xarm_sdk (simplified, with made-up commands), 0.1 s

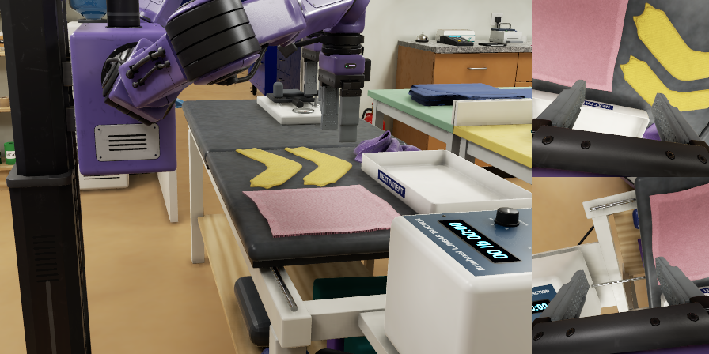R 385 -283 226, 0 0 -100, 3 100 0, 91. L 468 99 227, 0 0 -100, -2 100 0, 90. Base. Camera 38 -1263 439, 22 94 -28, 98 -22 1
right.set_servo_cartesian([385.2, -283.2, 225.9, 180.0, 0.0, 178.2])
right.set_gripper_position(822)
left.set_servo_cartesian([468.3, 98.5, 227.3, 179.9, 0.1, -178.9])
left.set_gripper_position(813)
base.move(0.0, 0.0, 0.0)

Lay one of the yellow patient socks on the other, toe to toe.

right.set_servo_cartesian([400.4, -215.5, 203.5, 179.8, 0.1, 172.9])
right.set_gripper_position(732)
left.set_servo_cartesian([477.9, 160.1, 204.6, 180.4, 0.3, -175.6])
left.set_gripper_position(711)
